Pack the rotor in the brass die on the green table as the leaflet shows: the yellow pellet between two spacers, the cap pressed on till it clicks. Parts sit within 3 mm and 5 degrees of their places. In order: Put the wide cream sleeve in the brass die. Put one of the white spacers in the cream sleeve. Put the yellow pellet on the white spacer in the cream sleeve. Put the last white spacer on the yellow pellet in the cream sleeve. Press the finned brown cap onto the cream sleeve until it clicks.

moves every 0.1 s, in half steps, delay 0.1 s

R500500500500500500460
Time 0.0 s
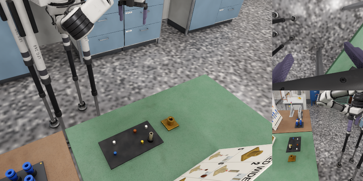C543 R498601482501600501594500467110e450573412

R502502491500504497460e484494494
R503508479502512494460e458482487
R505514454502522489500e433488477
R508520436503532484500e421508466
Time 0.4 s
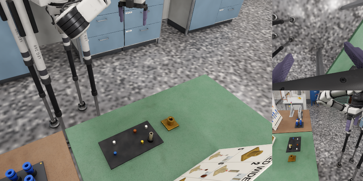C543 R499602480504600502593497462106e447572411

R511526417506540478460
R511530404505546476460
R511532396505550473470
R511534396505550473500
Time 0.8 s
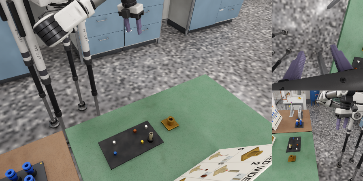C543 R500607462519598501577486437048e429576404

R512534394505550473500
R511534393505550473500
R509534394504552471500
R508536396504552471500
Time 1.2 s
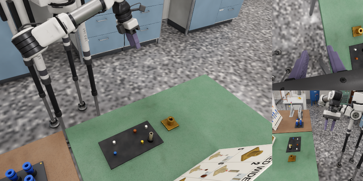C543 R502614441537593495546477414040e410586399

R508536396505550473500
R508538396505550473500e439556503
R508538396505552473500e449562504
R508538396505552473500
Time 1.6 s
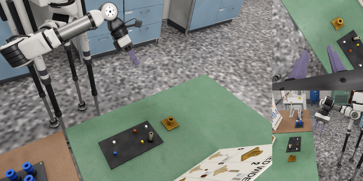C543 R503622420550585482508474404040e395596399

R508540396505552473500
R507542397505550473500
R508544399505550473500
R508546399505552473500
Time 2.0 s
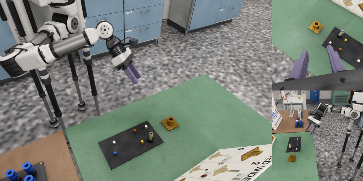C543 R505630399556576466470480407040e387608401

R508550402504552471500
R509554404504552471500
R511554417504546477500
R511550435504538480500
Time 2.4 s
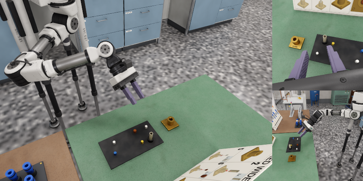C543 R506640379554566448436492423040e386622403

R510538458502528486500
R508528478501518490500
R506514490501510496500
R503506497
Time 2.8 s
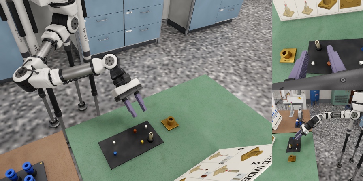C543 R508648372550563440423500436040e390631404

hold
hold
R501502498500500500488
R511512491
R520524480
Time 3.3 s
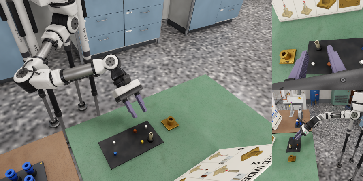C543 R508648372550563440423500437040e391631404

R530538471
R536546465
R537552463
R536554465
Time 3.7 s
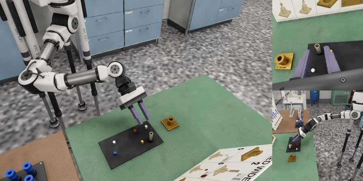C543 R513655366549563440423500437028e395634404

R529548472
R523540480
R513528488498500499500
R505518494
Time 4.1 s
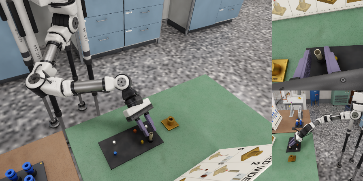C543 R519665360549563440423500436028e401638405

hold
R500502500
hold
R500500500500500500472
R500500500
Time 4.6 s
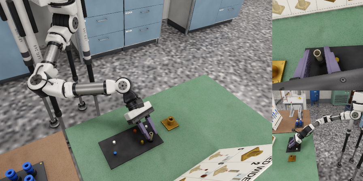C543 R520667360550562440423500436028e401639405

hold
hold
hold
hold
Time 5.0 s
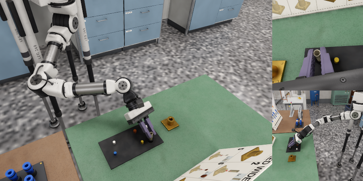C543 R520667360550562440423500436013e401639405

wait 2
R500488500
R500474500e499480492
R503454505500496500500
R508444515500492500500
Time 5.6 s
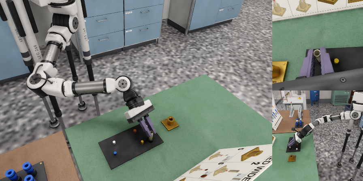C543 R520664360550562440423500436013e401638404

R524448539500484500500
R537462561500478500500
R540480567500478500500
R534492556500482500500
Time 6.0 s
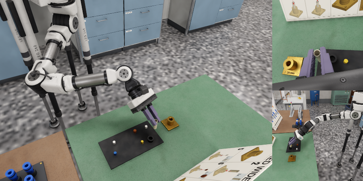C543 R525655368557562446431500428013e403632402

R524502539500486500500
R516506524500490500500
R508506512
R503504505
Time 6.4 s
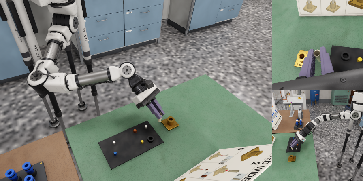C543 R530655375561562451437500422013e405632402

hold
hold
hold
R512502505
R526502512
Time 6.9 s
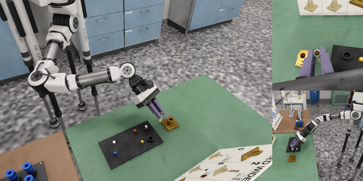C543 R530655376561562451437500422013e405633402

R544504519e545494497
R551506523e552494498
R547510522e550498501
R538510517
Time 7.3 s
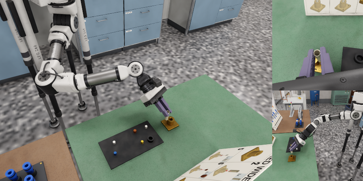C543 R539656380561562451438500422013e413632402

R525508511
R513506506
R505506504
R502508501
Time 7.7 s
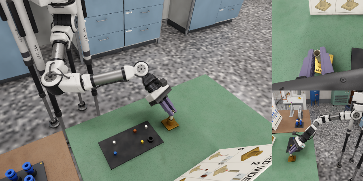C543 R543658382561562451437500422013e418633402

R500510500
R500512500
R500512500
R500514500
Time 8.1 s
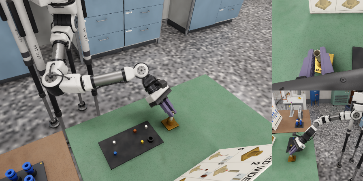C543 R544660382561562451437500422013e418634403

R500516500
R500516500
R500514500
R500512500
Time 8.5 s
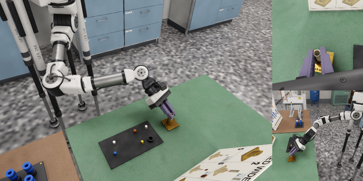C543 R544663382561562451437500422013e418635403

hold
hold
hold
R500502500500500500515
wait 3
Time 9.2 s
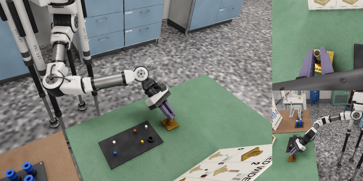C543 R544664382561562451438500422013e418636404

hold
hold
hold
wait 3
R495486503500502500500
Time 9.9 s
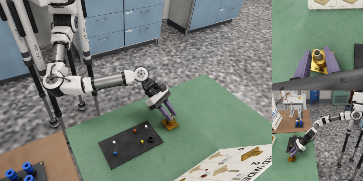C543 R544664382561562451438500422028e418637404

R489472506500504500500
R471456509500506500500
R452454506500506500500
R427470495502508501500e441488494
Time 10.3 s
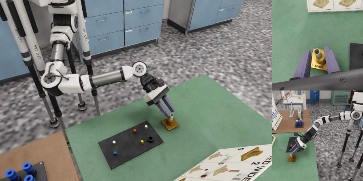C543 R540658383560562449435500424028e417635403

R410496485502510501500e422502501
R403524474502512501500e413518512
R411542471500510500500e419528520
R437552472500508500500
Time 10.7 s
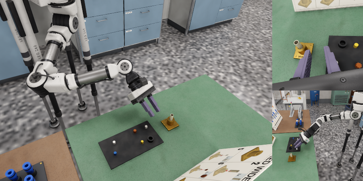C543 R522658380556563446430500429028e403635403

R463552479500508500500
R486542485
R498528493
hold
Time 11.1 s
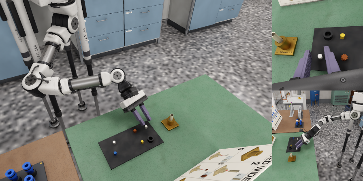C543 R515667376554563443427500432028e394641407

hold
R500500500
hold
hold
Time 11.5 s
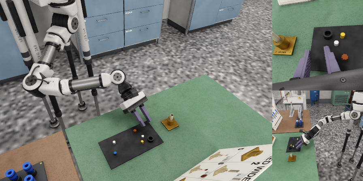C543 R515668376554563443427500431028e394642408

R498500490500506500500
R494498479498512499500
R488498465497520497500
R484498457495526496500
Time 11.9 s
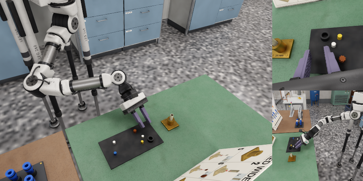C543 R515668374551562440424500435028e395642408

R485500456494526498500
R487500460494522498500
R489500470497516497500e510492495
R494500482498510499500e505484491
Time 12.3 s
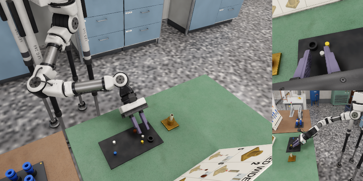C543 R512668365541559430414500449028e397644408

R499500492e504486493
R500502497500502500500
R500500500
hold
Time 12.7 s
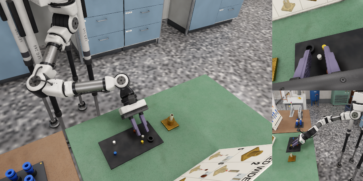C543 R511668363539559429412500452028e398642407

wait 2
R501514496e498490496
R502526494e499480492
R502524494e502480491
R503514497e502488494
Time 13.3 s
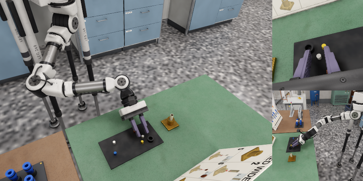C543 R511671363539558429412500452028e398640406

R501506498e500494497
hold
hold
R500500500500500500472
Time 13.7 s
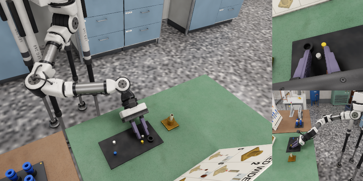C543 R512673363539558429412500452028e398639405

hold
hold
hold
hold
hold
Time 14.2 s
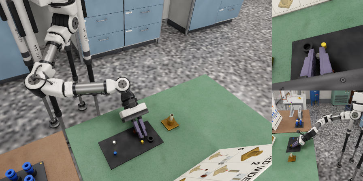C543 R512673363539558429412500452009e398639405

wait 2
R503486503
R510472506500498500500
R531456519500490500500
R549452532500480500500
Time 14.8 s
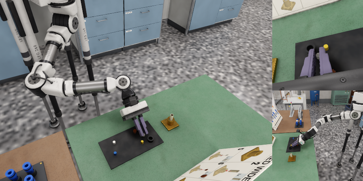C543 R513669363540558429413500451009e399638405

R570448545500474500500e536464483
R580450551500470500500e546462484
R589454556500470500500e553462485
R589460556500470500500e553472490
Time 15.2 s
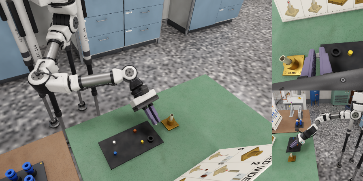C543 R527659372552559438423500436009e406631402

R579472550498472499500e549480495
R564486539498478499500
R539502526501484498500
R518510513
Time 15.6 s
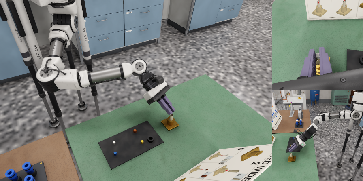C543 R542654381562558447435500424009e416627400

R503510503500496500500
hold
hold
hold
R500506500
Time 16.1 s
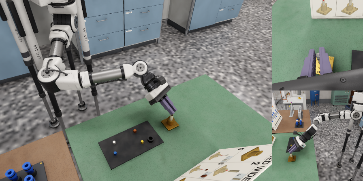C543 R543656382563558449437500422009e417627400

R500510500
R500512500
R498508499
R498508499
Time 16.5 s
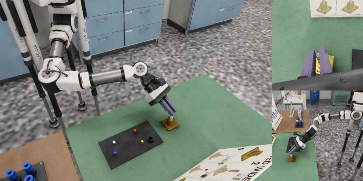C543 R544658382563558449437500422009e417628401

R500508500
hold
hold
hold
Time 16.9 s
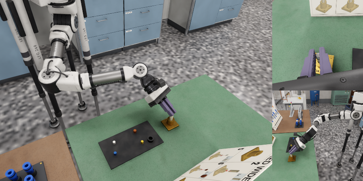C543 R543659382563558449437500422009e417629401

R500500500500500500519
hold
hold
hold
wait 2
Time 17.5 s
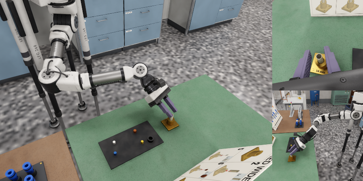C543 R543659382563558449437500422028e417629401

hold
hold
R492490501500496500500
R481482497500490500500
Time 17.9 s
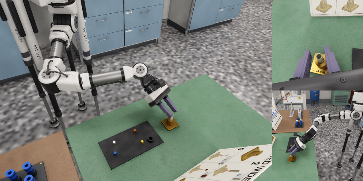C543 R543659382563558449438500422028e417629401

R463480484500484500500
R447490470500478500500
R433502455500474500500e408472500
R429510447500470500500e405464503
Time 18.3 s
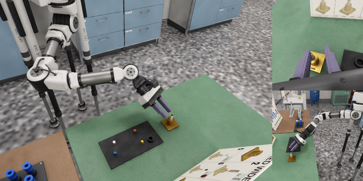C543 R535656378569558457448500415028e407626400

R428518443500468500500e414452505
R429522444500468500500e425448507
R432526444500470500500e444450507
R439530445500472500500e459468507
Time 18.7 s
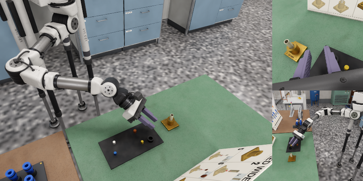C543 R521659367577558473467500406028e389618401

R450532451500476500500
R460532460500478500500
R478528476500484500500
R492522488500490500500
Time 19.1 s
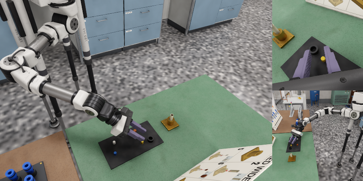C543 R511666358580558486483500402028e383617403

R501512498500494500500
R500504500
hold
hold
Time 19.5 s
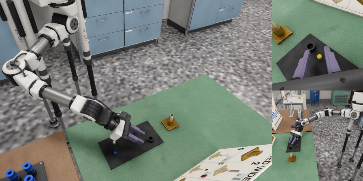C543 R510668357581558489486500401028e383622404

hold
R503514500
R506524500
R507526498
R504514498
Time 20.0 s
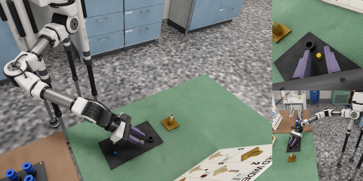C543 R511671357581558489486500401028e384624404

R501506498
hold
R500502500500500500472
hold
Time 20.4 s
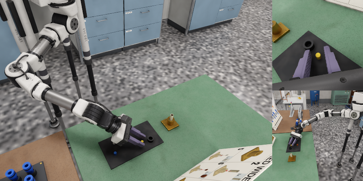C543 R512672357581558489486500401028e384625404

hold
hold
hold
hold
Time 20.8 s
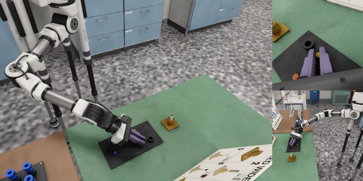C543 R512673357581558489486500401010e384625404

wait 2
R502488501
R508474507500502500500
R522462517500510500500
R539458531500518500500
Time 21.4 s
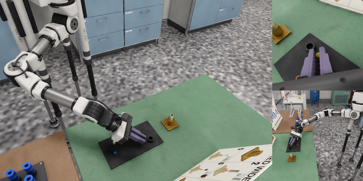C543 R512669358581558488485500401010e384623404

R551460544500524500500e527436484
R556462551502526501500e536484489
R563464552502530501500e543528493
R567464550500534500500e559544493
